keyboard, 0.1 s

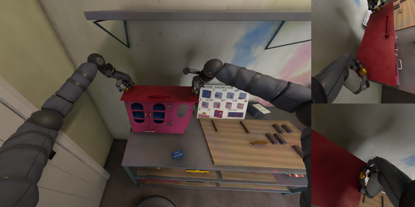R 232 378 514, 0 100 -1, 13 1 99, 9, tips 15 29 107, 19 63 108, 6 43 67, -10 40 59, -21 39 54. L -181 380 534, 0 100 -1, -82 0 -57, 9, tips 19 -30 107, 17 -64 108, 6 -43 66, -10 -40 59, -21 -41 53. Base. Camera 1569, 0 68 73, 100 0 0

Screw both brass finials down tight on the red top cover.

R> s1 e4 x9 middle 0 0 -1 L> e4 x9 middle 0 0 -1
